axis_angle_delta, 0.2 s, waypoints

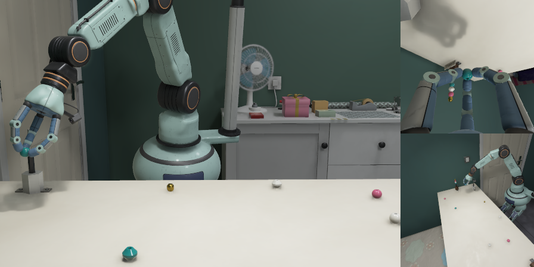R 446 -428 146, 35 -40 -85, 93 24 28, 17, tips 0 -18 146, 16 9 146, -11 6 146. Base. Camera 1399 -231 349, -96 20 -19, 21 98 -1

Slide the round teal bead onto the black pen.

position: -5.1 -0.6 2.9; rotation: 0.16 0.17 -0.97 6.4; gripper: 0.2; thumb: 0.0 0.5 -0.2; index: -0.7 -0.4 -0.3; middle: 0.4 -0.2 -0.2
base: 0.0 0.0 0.0
